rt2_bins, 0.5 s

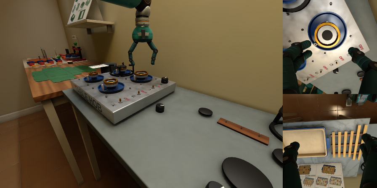R 237 -435 274, 0 0 -100, 0 100 0, 126, tips 0 -75 146, 12 74 147, -12 74 147. L 566 450 145, 1 -2 -100, 77 -64 2, 78, tips 0 48 146, 12 -47 147, -12 -47 146. Base. Head 45 26. Camera 173 65 241, 63 64 -44, 71 -71 0

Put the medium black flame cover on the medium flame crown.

0 128 128 128 128 128 128 0 128 128 128 128 128 128 128 128 128 101 44 136 129 129 118 97 128 128 128 128 128 128 128 128 128 128 128 128 128 128
